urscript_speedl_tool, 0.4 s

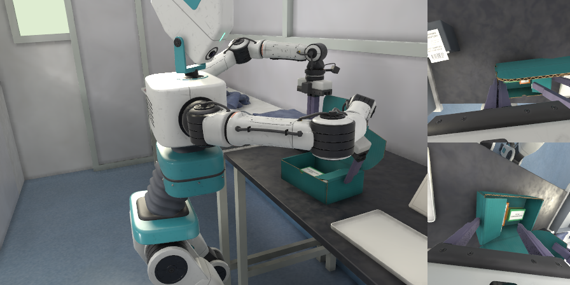R 374 472 1080, -5 87 49, -40 -47 79, 108. L 341 385 1269, -2 100 -1, 47 0 -88, 2. Base. Camera 575, -2 32 95, 100 5 0

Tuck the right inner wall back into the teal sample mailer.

speedl(in_tool([0.001, 0.001, 0.001, 0.00, 0.01, 0.01]), a=5) # right
rq_move(127) # right
speedl(in_tool([0.000, 0.000, 0.000, 0.00, 0.00, 0.00]), a=5) # left
rq_move(255) # left
set_base([0.000, 0.000, 0.000])
